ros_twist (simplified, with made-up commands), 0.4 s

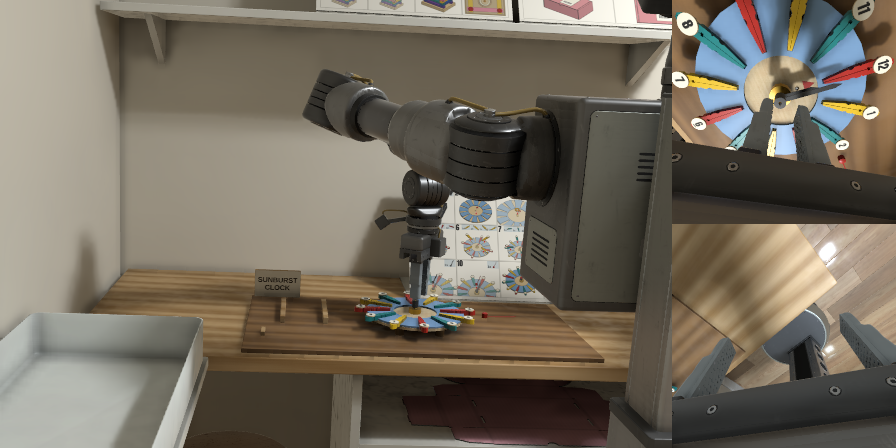R 403 -283 258, 0 0 -100, -50 -87 0, 110. L 515 256 77, 0 0 -100, 84 -54 0, 23. Camera -963 526 488, 98 -7 -19, -6 -100 5

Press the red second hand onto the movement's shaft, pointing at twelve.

right_twist: {linear: {x: 0.000, y: 0.000, z: 0.000}, angular: {x: 0.00, y: 0.00, z: 0.00}}
right_gripper: {position: 0.110}
left_twist: {linear: {x: 0.067, y: -0.197, z: 0.010}, angular: {x: 0.00, y: 0.00, z: -1.88}}
left_gripper: {position: 0.023}
